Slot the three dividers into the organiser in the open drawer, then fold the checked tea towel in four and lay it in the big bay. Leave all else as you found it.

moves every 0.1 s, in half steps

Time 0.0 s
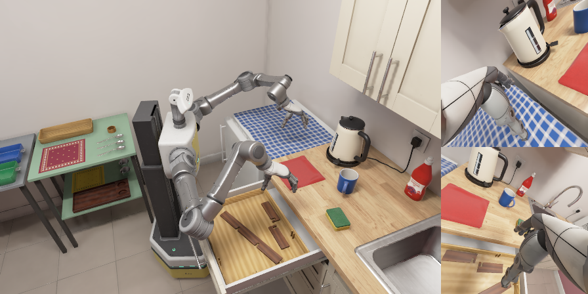C538 R546726471500600500600500499103t509490633i525612635m507613635r489613631e463728429 L587736594500600500400500501104t509510633i525388635m506387635r489387631e527702673

R498498501 L498498501
R498494501 L498496501
R498488501e504492501 L498488501e502492499
R498478501e502480500 L497478503e502482499
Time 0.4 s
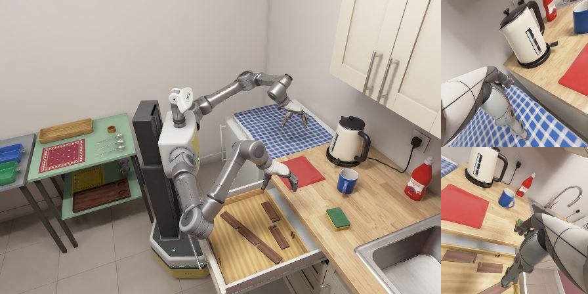C538 R547724471500600500600500499103t509490633i525612635m507613635r489613631e463727429 L587734594500600500400500501104t509510633i525388635m506387635r489387631e527701673

R495468503e502470500 L497468503e502472499
R495458503e504464501 L497460503e502464499
R498450501e506456501 L498450501e501456496
R498444501e508452502 L498444501e501454494
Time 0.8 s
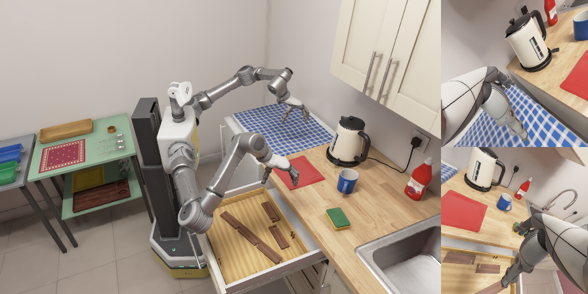C538 R546715471500600500600500499103t509490633i525612635m507613635r489613631e463718429 L587724594500600500400500501104t509510633i525388635m506387635r489387631e527692673

R498446501e506454501 L500446502e501456496
R498450501e506456501 L498452501e501458496
R497458503e504462501 L497460503e502462499
R497460503e504462501 L497460503e502462499
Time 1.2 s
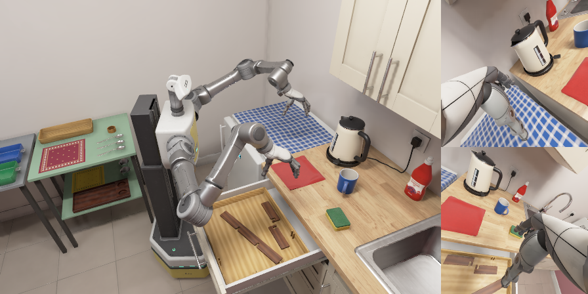C538 R546705471500600500600500499103t509490633i525612635m507613635r489613631e464708429 L587714594500600500400500501104t509510633i525388635m506387635r489387631e527682673

R497458503e504460501 L498458501e502460499
R498456501e504458501 L498456501e503460497
R498454501e504458501 L498454501e503460497
R498454501e504458501 L497454503e502460499
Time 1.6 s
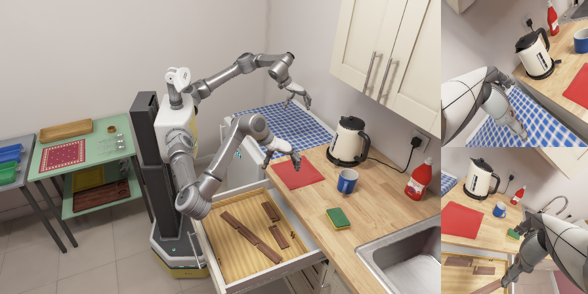C538 R547695471500600500600500499103t509490633i525612635m507613635r489613631e464698429 L587705594500600500400500501104t509510633i525388635m506387635r489387631e527673673

R497456503e504460501 L497456503e502458499
R497454503e504458501 L497454503e501458496
R498456501e504462501 L498458501e501462496
R496462501e504466501 L498462501e503466497
